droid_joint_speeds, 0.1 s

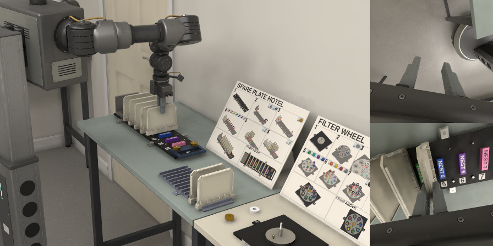R joints 91 22 -114 105 -67 -5 2, 480 -164 127, 1 1 -100, -18 -98 -1, 7. L joints 108 61 -122 127 -72 -3 -70, 394 391 198, 0 0 -100, -68 -73 0, 40. Torso joints 874. Base. Camera -912 -1887 947, 62 70 -37, 75 -66 0

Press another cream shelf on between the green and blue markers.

[-0.03, 0.06, 0.01, 0.01, 0.06, -0.01, -0.06, 1.00, 0.00, -0.01, 0.00, 0.01, 0.00, 0.00, 0.02, 0.64, 0.000, 0.000, 0.000, 0.00]
